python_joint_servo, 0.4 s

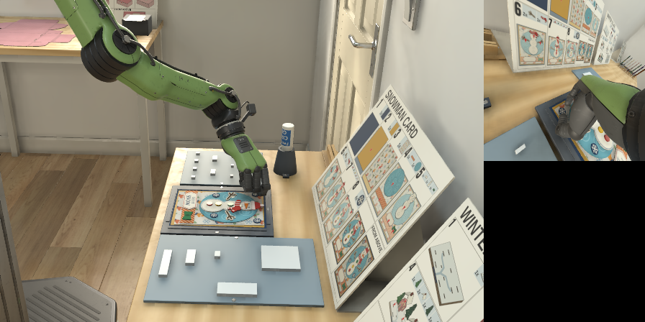R joints -7 38 65 -72 115, 271 -588 9, 3 -8 -100, -40 -91 6, 11, tips 18 28 107, 17 65 108, 7 43 74, -10 40 66. Torso joints 854. Base. Camera -658 -1189 645, 74 51 -45, 57 -82 2
arm.servo_j([-0.123, 0.666, 1.127, -1.253, 2.003])
arm.gripper.move(0.011)
arm.move_thumb(0.018, 0.028, 0.107)
arm.move_index(0.017, 0.065, 0.108)
arm.move_middle(0.007, 0.043, 0.074)
arm.move_ring(-0.010, 0.040, 0.066)
torso.move(0.854)
base.move(0.000, 0.000, 0.000)

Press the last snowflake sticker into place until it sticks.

arm.servo_j([-0.246, 0.691, 1.280, -1.195, 2.044])
arm.move_thumb(0.017, 0.028, 0.107)
